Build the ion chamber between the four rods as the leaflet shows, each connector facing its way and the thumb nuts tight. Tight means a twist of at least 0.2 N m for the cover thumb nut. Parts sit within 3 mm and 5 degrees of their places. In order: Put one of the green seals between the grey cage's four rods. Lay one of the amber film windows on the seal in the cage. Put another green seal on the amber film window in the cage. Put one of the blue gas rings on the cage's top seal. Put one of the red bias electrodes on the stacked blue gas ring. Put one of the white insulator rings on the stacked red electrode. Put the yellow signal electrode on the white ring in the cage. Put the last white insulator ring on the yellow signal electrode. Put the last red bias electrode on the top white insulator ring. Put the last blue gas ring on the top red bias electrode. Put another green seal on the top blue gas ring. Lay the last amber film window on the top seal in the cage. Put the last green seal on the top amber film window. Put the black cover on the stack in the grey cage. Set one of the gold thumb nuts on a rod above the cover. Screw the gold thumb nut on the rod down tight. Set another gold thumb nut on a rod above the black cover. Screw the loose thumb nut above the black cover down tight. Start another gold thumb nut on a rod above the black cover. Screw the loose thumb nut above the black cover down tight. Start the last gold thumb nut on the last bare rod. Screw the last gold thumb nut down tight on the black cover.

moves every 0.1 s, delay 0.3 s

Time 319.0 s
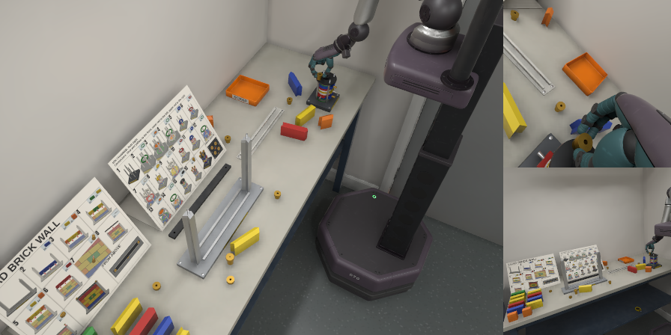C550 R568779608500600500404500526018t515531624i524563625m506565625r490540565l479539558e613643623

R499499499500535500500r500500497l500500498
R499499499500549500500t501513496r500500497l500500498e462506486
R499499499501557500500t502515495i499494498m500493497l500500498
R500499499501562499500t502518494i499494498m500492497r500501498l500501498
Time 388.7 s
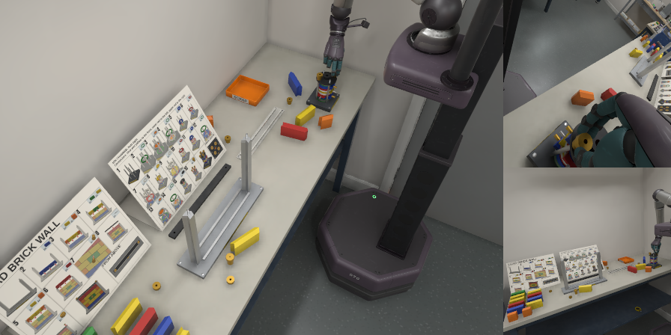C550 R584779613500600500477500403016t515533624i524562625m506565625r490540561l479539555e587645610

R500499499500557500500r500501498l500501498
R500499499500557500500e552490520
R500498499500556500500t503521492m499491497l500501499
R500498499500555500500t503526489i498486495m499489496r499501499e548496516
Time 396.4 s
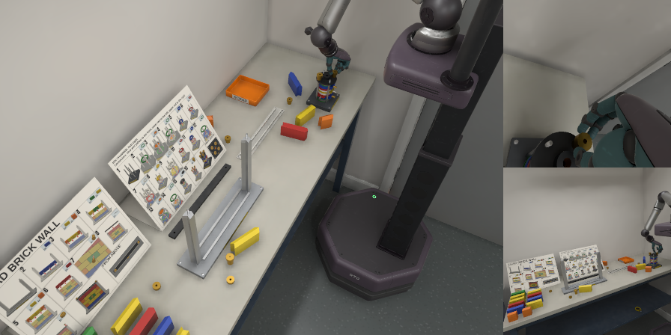C550 R582779613500600500584500554017t516533624i524564625m506565625r490541564l479539558e596650618

R501500500500527500500r500500497l501501498
R501500500500532500500t502520493i499491497l500500498
R501500499500535500500i499492497r500501497l500500498
R501500499500537500500t505521492m499488495l500500498
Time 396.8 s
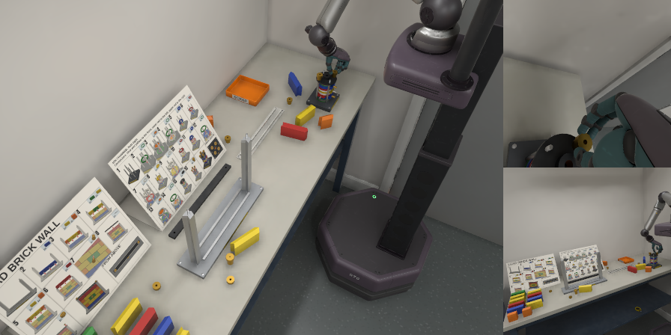C550 R583779613500600500590500544016t515532624i523562625m507564625r490541561l479540555e597651619

R501499498500537500500t507524490i498491497m498486494r500501498l500501498
R501499498500538500500t510527489i498491497m498483493r500501498
R501499497500538501500t511528488i498491497m498482492
R501499498500538501500t512527488r500501499
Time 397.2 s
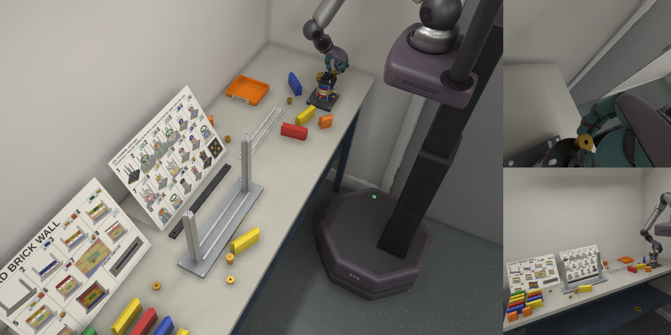C550 R583779614500600501600500508015t510533623i524560624m507566625r490541558l479540552e600653621

R501499498499538501500t514527488
R501499497499538500500
R501499497499538500500t517527489i497491497m500481492
R501499496500534500500
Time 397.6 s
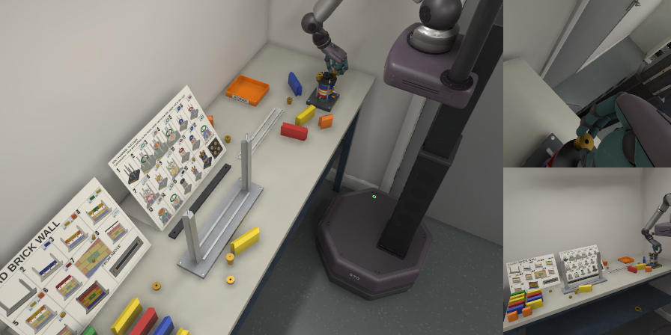C550 R583779614500600501595500469013t507535622i524559624m506566625r490542556l478541551e606656624

R500499496500528501500t519527488m499481491
R500499496500519501500
R499499496t522528487m498480491
Rt517530487i497492497m499476490
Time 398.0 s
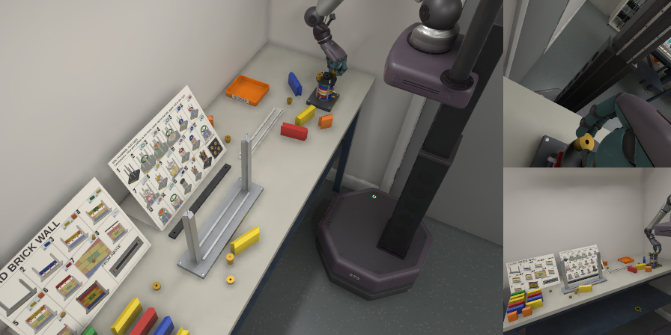C550 R583779614501600501577500436012t506535622i524557624m507566626r490542556l478541551e613658627

Rt501519492i498493497m499476489
Rt493513494i498489496m499484493
R494499501500501501500t492511495i499489496m501486494
Ri499489496
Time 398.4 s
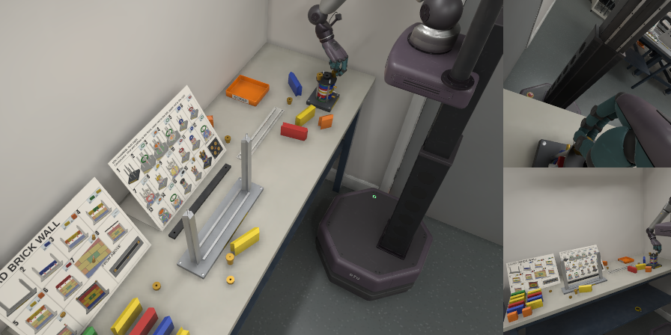C550 R585779613501600500569499427000t527552617i522557624m506560624r490542556l478541551e616659628

Ri498488495m501485493
Rt494511494
Rt493505498i499492497m500489495r500500501l500500501
Rt492489504i501502500m501499498r500499502l501499503
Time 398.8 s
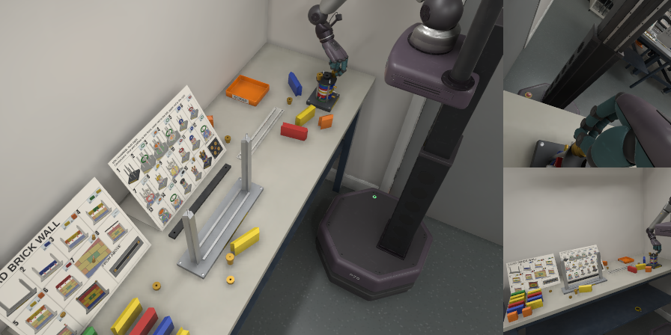C550 R584778613501600499568499427000t527552618i523556624m506559625r490542556l478541551e617659628

Rt490475506i501511501m501508500r500498505l501498507
Rt489471507i501512501m501510501r500498508
Rt487467507m501509501
Rt486467506m501504501r500500504l500500502
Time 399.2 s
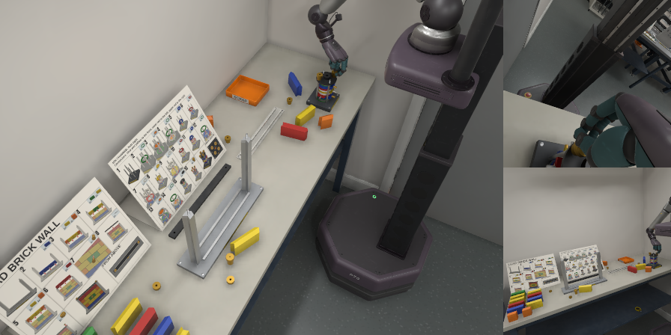C550 R584778613501600499568499427000t528552617i523558624m505561624r490542558l479541553e617659628

Rt487478501m501500500
R501499499t497500500l500500501
R502490499t502509500
R502479500501499500500t504507500i500503500m500503500
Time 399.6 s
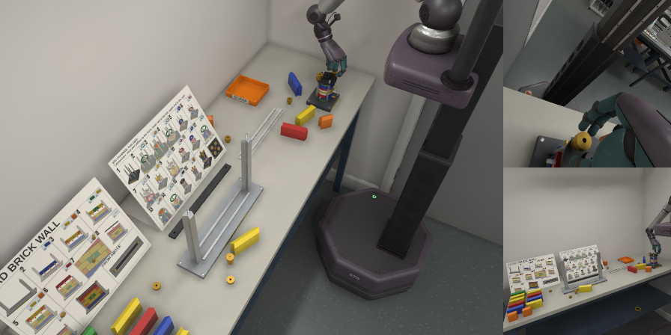C550 R582779613500600500568500427038t515517625i524569625m506570626r490540566l479539559e616659628

R498474504500490500500
R494476510500478500500
R489483515500466500500
R486489519500460500500
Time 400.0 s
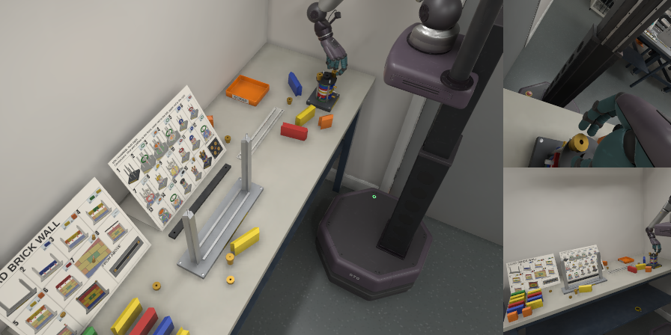C550 R583775613500600500569500427035t515522625i524571625m507571625r490540566l479539559e617657628

R486494521500457500500
R487497521500456500500
R487498520501456500500
R487499520501456500500
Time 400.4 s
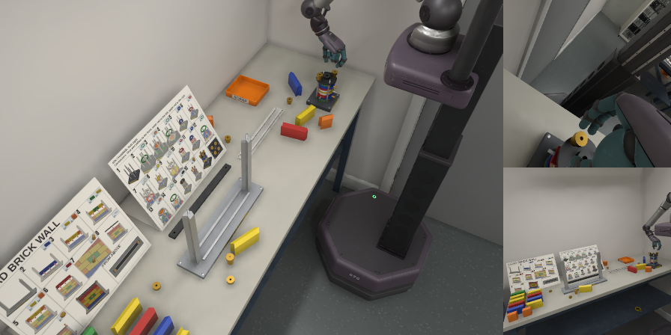C550 R580770618500600500589500454036t515521624i524572625m507573625r490540566l479539559e612653626

R487499519501456500500
R488499519501455499500
R489500518501455499500
R489500518500455500500e493492494
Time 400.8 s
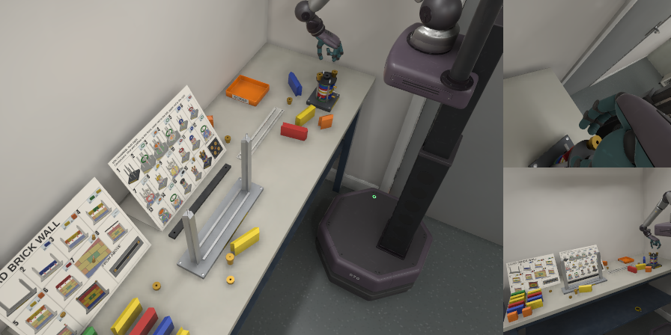C550 R576770625499600500600501500036t515521624i524572625m507573625r490540566l479539559e605651623

R489501517500456500500e497492496
R489500517500456500500
R489501517501456500500
R489501517501455500500
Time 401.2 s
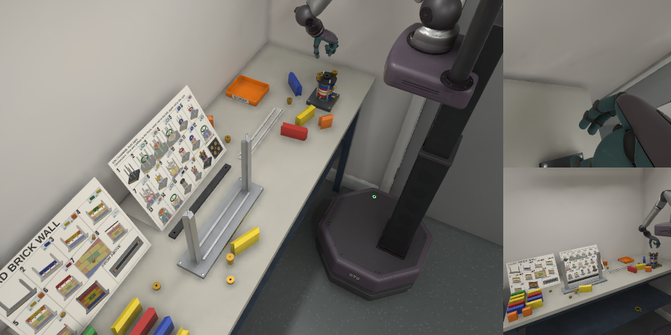C550 R572770631500600500589500546036t515521624i524572625m507573625r490540566l479539559e601649620

R488501517500455500500
R488501517500455500500
R488501516500456500500
R488501516500456501500e514492503
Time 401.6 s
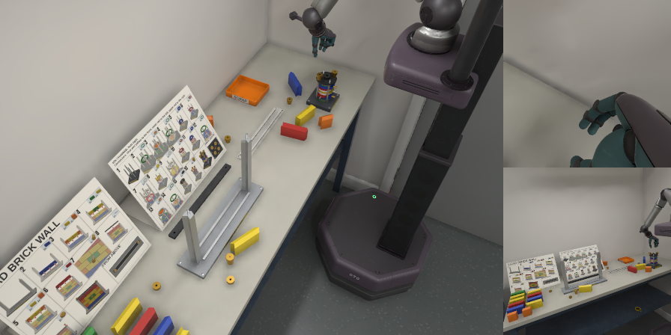C550 R568770637500600500557500582036t515521624i524572625m507573625r490540566l479539559e601645619

R486501515500456501500e516495505
R485502514500456501500e518497506
R483503513500456500500e517500507
R480503511500456500500
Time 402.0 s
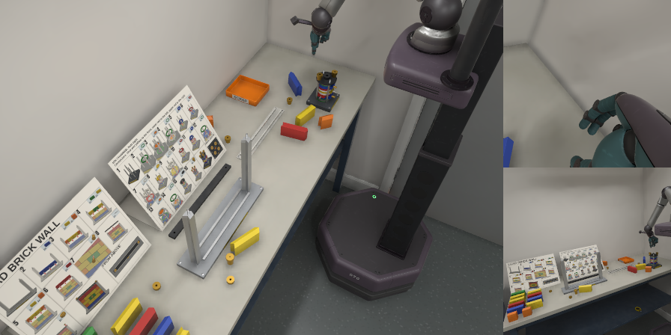C550 R564771642500600500513500599036t515521624i524572625m507573625r490540566l479539559e604642619

R478504506500455501500
R476505499500455501500
R477505489500455501500
R478505480500456501500
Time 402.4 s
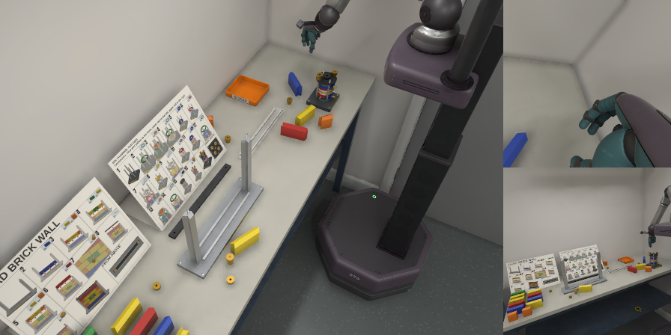C550 R558772646501600500466500594036t515521624i524572625m507573625r490540566l479539559e609641621

R481504470500456501500
R482504463500456501500
R483506452500457501500
R482508443500458501500
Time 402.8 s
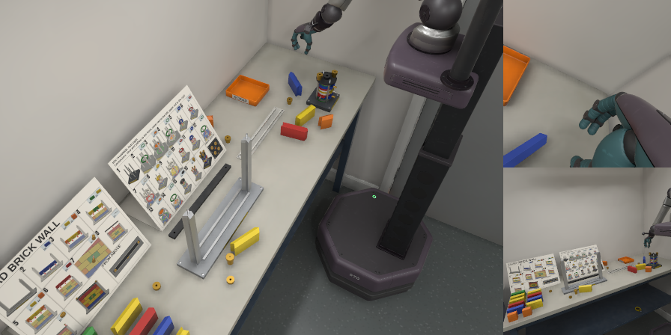C550 R551774643501600500426501568036t515521624i524572625m507573625r490540566l479539559e614644624

R482515437500461501500
R482523435500463501500
R485534441500463500500
R487543450499461500500
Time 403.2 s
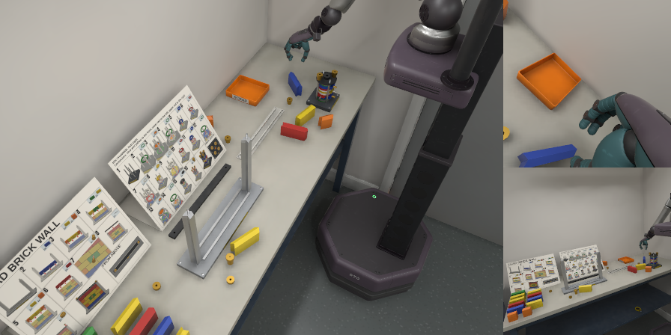C550 R545776629501600500404500528036t515521624i524572625m507573625r490540566l479539559e619649627

R491545465499461500500
R495542477499462500500
R499534488500467501500e506551502
R501526495500473501500e505541500
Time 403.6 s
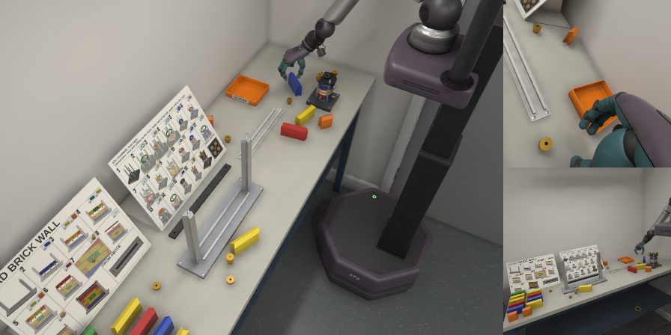C550 R540787611501600500401501487036t515521624i524572625m507573625r490540566l479539559e617661629

R501516498500482501500
hold
hold
hold
